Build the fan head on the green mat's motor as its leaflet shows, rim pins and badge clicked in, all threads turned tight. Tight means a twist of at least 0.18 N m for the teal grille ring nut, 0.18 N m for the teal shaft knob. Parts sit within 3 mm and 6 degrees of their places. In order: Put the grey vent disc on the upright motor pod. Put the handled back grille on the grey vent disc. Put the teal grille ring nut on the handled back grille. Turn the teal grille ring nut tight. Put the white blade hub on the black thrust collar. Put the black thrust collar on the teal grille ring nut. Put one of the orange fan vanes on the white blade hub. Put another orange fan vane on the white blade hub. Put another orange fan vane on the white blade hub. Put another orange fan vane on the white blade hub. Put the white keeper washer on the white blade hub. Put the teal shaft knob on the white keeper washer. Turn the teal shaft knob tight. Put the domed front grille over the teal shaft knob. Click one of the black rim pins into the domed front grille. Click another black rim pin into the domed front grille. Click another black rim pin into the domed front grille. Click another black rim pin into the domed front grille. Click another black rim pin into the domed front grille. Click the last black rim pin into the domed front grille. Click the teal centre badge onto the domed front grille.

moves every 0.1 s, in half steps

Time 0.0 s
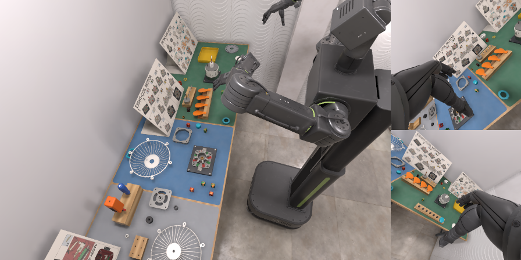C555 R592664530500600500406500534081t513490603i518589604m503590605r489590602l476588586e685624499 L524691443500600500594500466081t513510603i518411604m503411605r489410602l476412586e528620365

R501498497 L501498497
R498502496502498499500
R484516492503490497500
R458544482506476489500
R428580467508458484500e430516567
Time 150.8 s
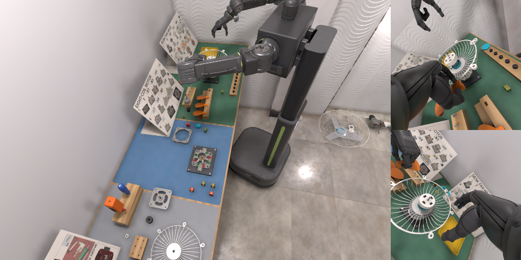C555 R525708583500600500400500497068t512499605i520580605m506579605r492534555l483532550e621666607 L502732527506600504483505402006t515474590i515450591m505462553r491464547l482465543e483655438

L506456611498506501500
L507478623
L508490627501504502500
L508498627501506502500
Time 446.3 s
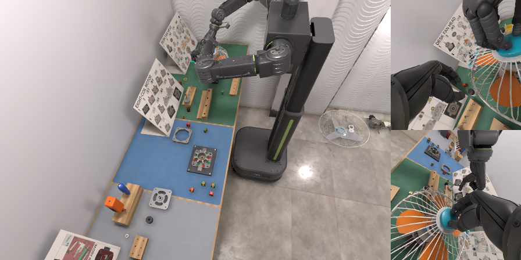C555 R510720564499600500438500422014t512525605i519551605m505552605r492534556l482533550e587659615 L488724541492600501575507435023t512479605i520444606m506444605r491466555l482467550e502668450

R502520499t501502499
Ri501502500
Rt501503500
Rt501505499i500499500m500499500
Rt501511497i499496499m500496499r500500498l500501499
Rt502517494i499493498m500493497l501500498
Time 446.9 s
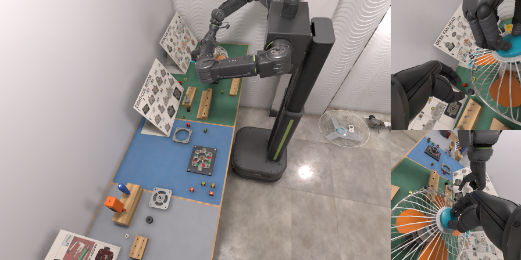C555 R509720564499600501438500422014t512525604i520551605m505552605r492534555l482533549e587660615 L488724541492600501575507435023t512479605i520444606m506444605r491466555l482467550e502669450

R504516499t502518494i499493498m500492497r500500497 L499496498t500501500i500498500m499498500
R504500499499500498500l501500498 L497486490t500507500i500492500m499492500
R505478503t501506498m500499500r500500498l500500498 L497468482t500512500i500487500m500487500
R505448505t499487505i501504502m500507503r500500502l500500502 L496444470t500516500i500484500m500484500
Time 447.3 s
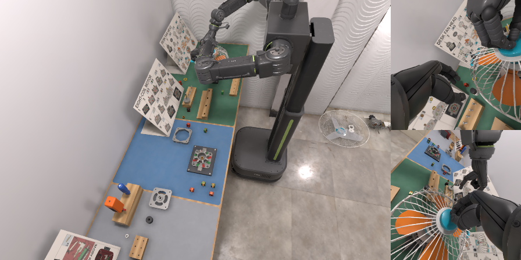C555 R509720564500600500438500422000t514539600i519547603m505545602r492534552l483533547e587660615 L487722539492600501575507435035t512484605i520437606m505437605r491466555l482467550e502668449

R506422507t499485505i501508502m500509503r500500502l500500502 L495424458
R508402514t499480504i501513502m500514503 L493408444
R512394528t499482501i500515500m500516501r500500502l500500501 L489402439e490442441
R514388544t500481500i500517500m500518500r500500501l500500501 L488404441e493434444
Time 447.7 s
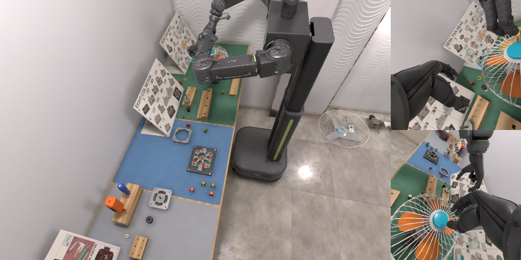C555 R510705567500600500438500422026t513521605i520559606m505559606r492534555l482533549e591655616 L485708532492600501575507435058t512496605i520426606m505426605r491466555l482467550e500660440

R516386556t500484500i500515500m500515500e519474503 L490412449e495420454
R515390560e523478502 L493430460e501434465
R516398556 L496450472e501454475
R512416544 L497472482
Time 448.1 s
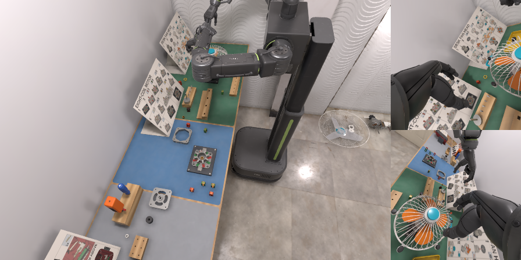C555 R513686577500600500438500422056t513505605i520574606m505574606r492534555l482533550e596651617 L484696525492600501575507435058t512496605i520426606m505426605r491466555l482467550e499649433

R511440530
R506466515 L500496494
hold
R502494499
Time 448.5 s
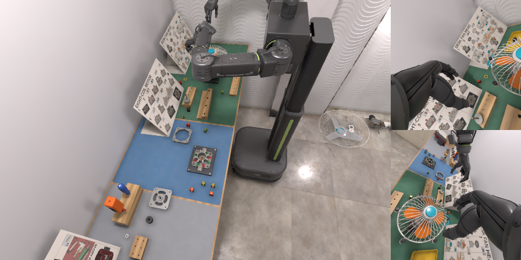C555 R514679581500600500438500422057t513504605i520574606m505574606r492534555l482533550e597650617 L483694524492600501575507435058t512496605i520426606m505426605r491466555l482467550e500648432

hold
hold
hold
hold
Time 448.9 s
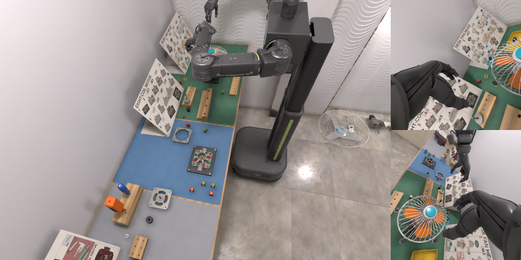C555 R514679581500600500438500422057t513504605i520574606m505574606r492534555l482533550e597650617 L484694524492600501575507435058t512496605i520426606m505426605r491466555l482467550e500648432

hold
hold
hold
hold
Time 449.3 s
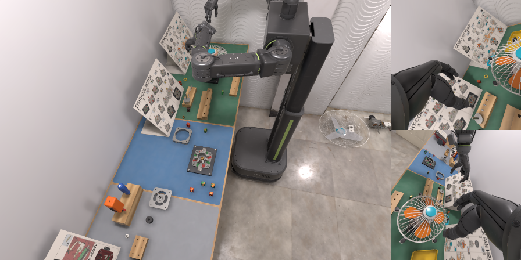C555 R514679581500600500438500422057t513504605i520574606m505574606r492534555l482533550e597650617 L483694524492600501575507435058t512496605i520426606m505426605r491466555l482467550e500648432

done
